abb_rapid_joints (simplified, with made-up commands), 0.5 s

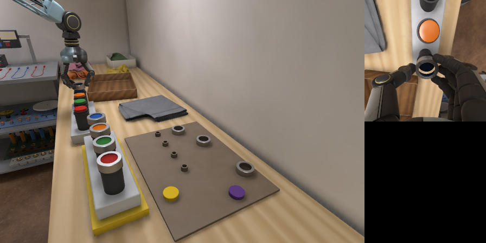R joints -34 57 -48 87 -131 -59 30, 810 65 966, -2 4 -100, -52 85 4, 52, tips 0 -34 175, 30 25 176, 0 41 178, -30 27 177. Torso joints 582. Camera -123 -554 1279, 88 9 -46, 11 -99 2
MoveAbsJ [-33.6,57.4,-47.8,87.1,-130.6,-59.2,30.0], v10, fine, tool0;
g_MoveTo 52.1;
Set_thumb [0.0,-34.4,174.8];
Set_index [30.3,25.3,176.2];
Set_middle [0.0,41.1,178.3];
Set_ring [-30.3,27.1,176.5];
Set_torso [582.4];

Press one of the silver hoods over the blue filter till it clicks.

MoveAbsJ [-33.1,58.7,-47.1,86.7,-130.0,-58.8,29.7], v40, fine, tool0;
g_MoveTo 37.3;
Set_thumb [0.0,-1.7,162.6];
Set_index [30.3,15.9,173.2];
Set_middle [0.0,10.2,170.2];
Set_ring [-30.3,14.2,172.7];
